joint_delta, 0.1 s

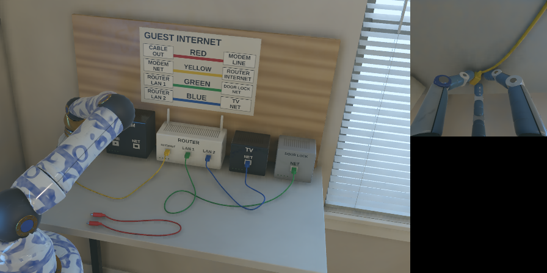R joints 31 65 65 91 -56 51 -95, 594 149 18, 10 28 -95, -77 62 10, 22, tips 0 -18 147, 17 10 146, -16 9 147. Torso joints 504. Base. Camera -616 -497 848, 87 12 -47, 16 -99 4

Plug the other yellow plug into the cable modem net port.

R499501499500498498500492t500502500i496497501m502498500 B500500500
